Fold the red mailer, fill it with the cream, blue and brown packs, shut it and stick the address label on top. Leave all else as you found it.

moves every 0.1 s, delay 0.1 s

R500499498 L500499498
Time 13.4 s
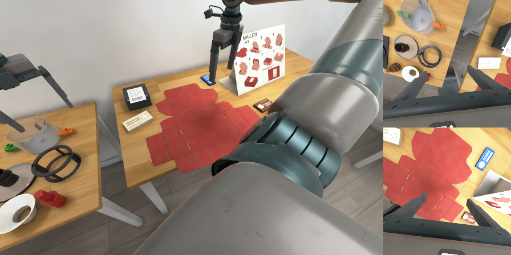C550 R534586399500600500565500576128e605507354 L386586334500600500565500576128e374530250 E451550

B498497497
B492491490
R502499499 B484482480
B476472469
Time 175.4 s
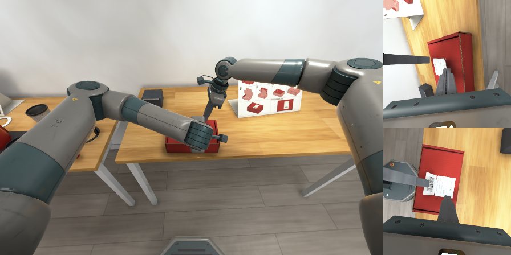C546 R513626386475597499498500600000e599547338 L507629367500573568501568427000e427565342 E500546

R482523498
R492520499
R497512499
R500506499
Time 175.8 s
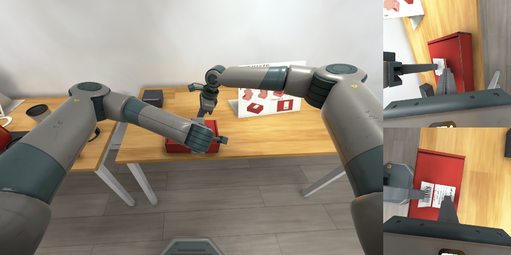C546 R508633386475597500498500600000e595551340 L507629367500572569501569428000e427566342 E500546

hold
hold
L500500500498500500514
L500496501
L500494503
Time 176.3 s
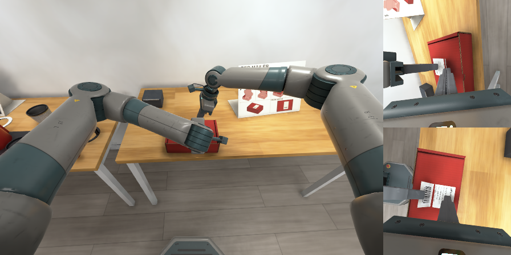C546 R508633386474597500498500600000e595551340 L507630367499573569500569427014e427566342 E500546

L500492503499500499514
hold
L500495498
L499492494500500500500
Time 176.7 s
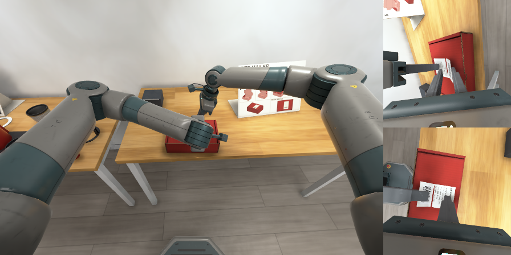C546 R508633386474597500498500600000e595551340 L507628368500573568501568427028e426564342 E500546

L499487489
L499483484
L497480482499500500500
L484476481494500500500
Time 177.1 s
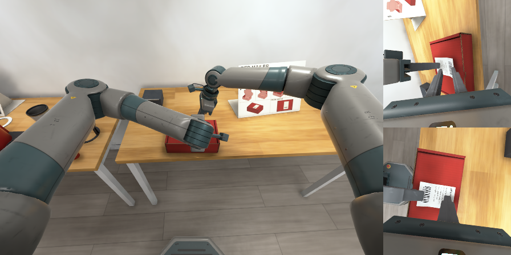C546 R508633386474597500498500600000e595551340 L507624365500573568501568427028e427562342 E500546

R500503499 L469472482487500500514
R500495499 L451475485482500500500
R500485498 L440481489480500500538
R500477492 L434487492480500500500
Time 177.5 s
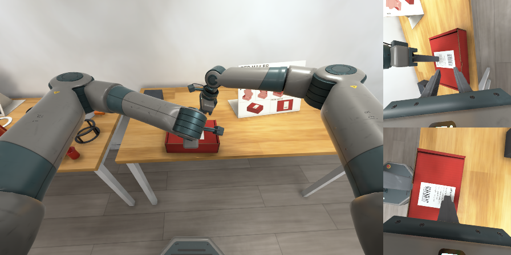C546 R508633385474597500498500600000e595551340 L497616359500582557501557418056e411556339 E500546

R500474484501500500513 L432490493480500500529
R499482475e509486496 L432491494480500500500e428487466
R498490471500500500527 L433491495480500500529
R498497469 L433491495480499500500
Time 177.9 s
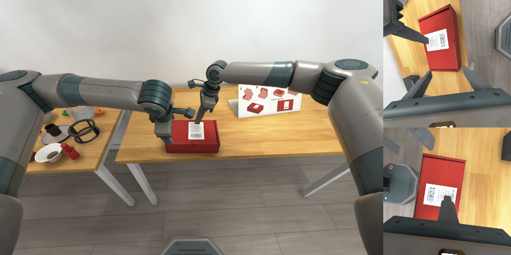C546 R508625380475597501498499600000e599546339 L475613357500593537501537407114e387551328 E500546

R498500470 L437492495481499500500
R499500477 L455493496486500500500
L476496497
hold
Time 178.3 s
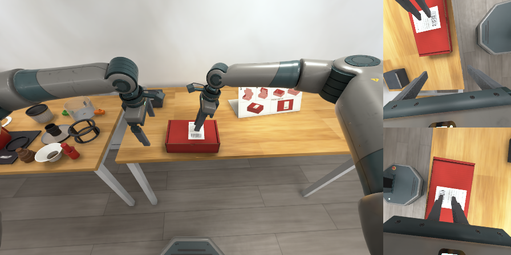C546 R507625372475597500498499600027e602545338 L456610355501598518501518402128e374549318 E500546

R501500498
hold
L500499499
R500499499
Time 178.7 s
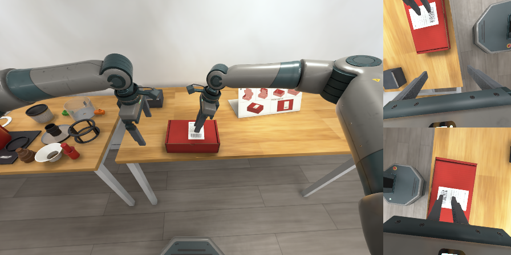C546 R507625371475597500498500600027e601545338 L455610355501599517501517401128e374549318 E500546

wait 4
L501499499
R501499499 L502499499
hold
hold
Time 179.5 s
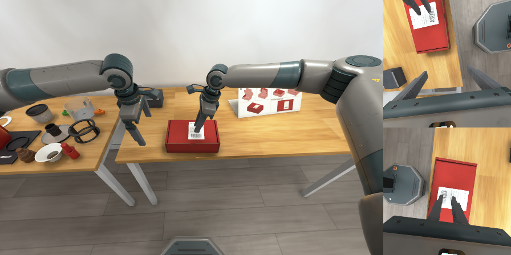C546 R507625371475597500498500600027e602545338 L455610355501599517501517401128e374549318 E500546

hold
hold
R501510501
R501519502500500501500
R501525502
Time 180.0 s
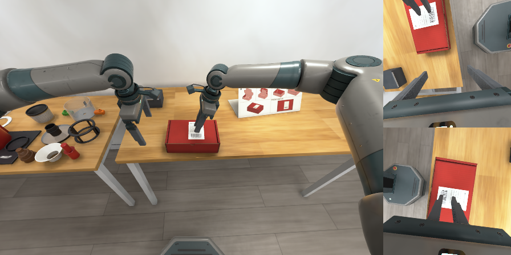C546 R508627371475597500498500600027e601547338 L455610355501599517501517401128e374549318 E500546

R501522501e496512502
R501515500e498507501
Re498505501
hold
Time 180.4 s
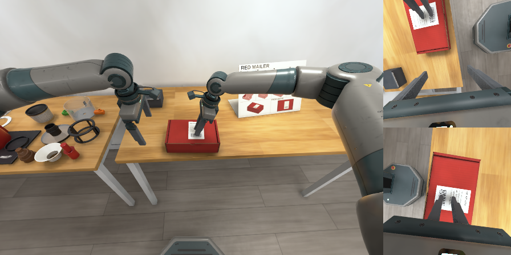C546 R508632372474596500498500600027e601549338 L455610355501599517501517401128e374549319 E500546

hold
hold
hold
hold
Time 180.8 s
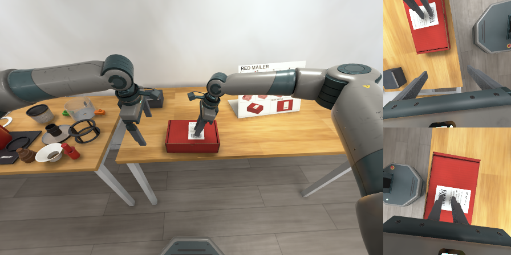C546 R508633373474596500498499600026e601550338 L455610356501599517501517401128e374550319 E500546

R500495498
R501484498
R504464496
R510448492500500500525e512470493
R523445484
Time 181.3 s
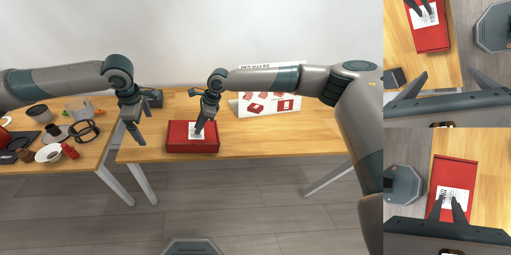C546 R509625371474596500498500600035e603545337 L455610355501599517501517401128e374549318 E500546

R536454476500500500540
R547467469500500500525
R553476466499499500527
R556482464e554492464
